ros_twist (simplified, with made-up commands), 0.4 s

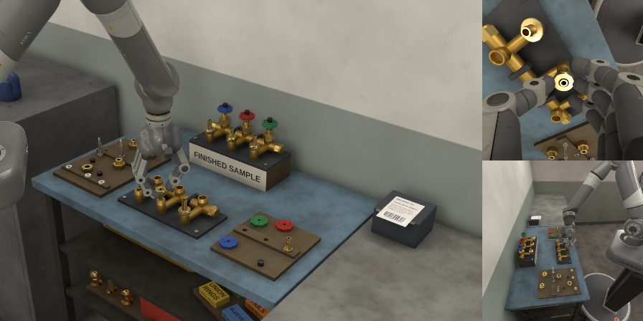R 472 103 93, 0 1 -100, -100 -5 0, 24, tips 0 -23 175, 30 20 177, 0 25 179, -30 20 177. Base. Camera 324 -1283 917, 22 85 -48, 97 -24 2

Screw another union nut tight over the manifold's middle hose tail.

twist: {linear: {x: 0.000, y: 0.001, z: -0.047}, angular: {x: 0.00, y: 0.00, z: 0.00}}
gripper: {position: 0.009}
thumb: {thumb_x: 0.000, thumb_y: 0.000, thumb_z: 0.000}
index: {index_x: 0.000, index_y: 0.000, index_z: 0.000}
middle: {middle_x: 0.000, middle_y: 0.000, middle_z: 0.000}
ring: {ring_x: 0.000, ring_y: 0.000, ring_z: 0.000}
cmd_vel: {linear: {x: 0.000, y: 0.000}, angular: {z: 0.000}}
